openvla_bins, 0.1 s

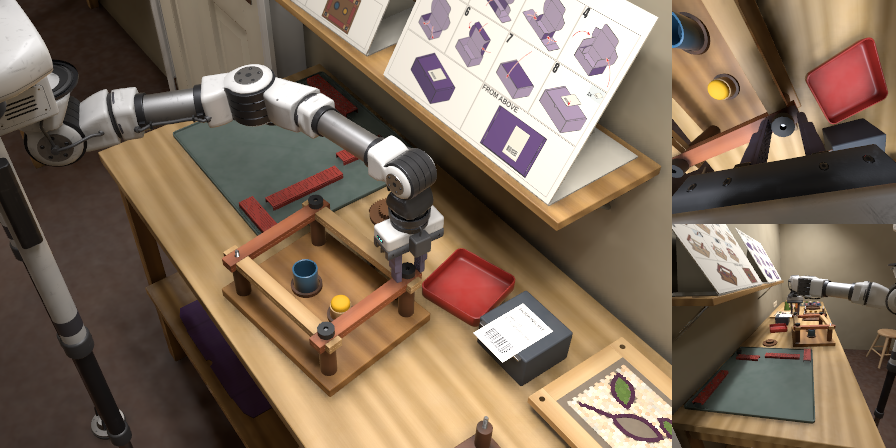R 127 80 1444, 5 71 70, 87 -37 32, 37. Base. Camera 2018, -4 -71 -70

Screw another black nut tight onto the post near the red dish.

128 128 128 128 128 128 36 128 128 128
